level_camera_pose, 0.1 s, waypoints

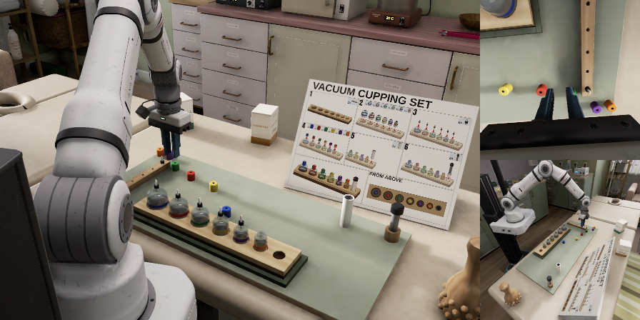R -182 598 1128, 0 100 -1, -83 1 55, 20. Base. Camera 698, 0 48 88, 100 -1 0
R455650532500600499417501555020 B500500500

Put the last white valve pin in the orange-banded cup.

R448653543500600500416500555020
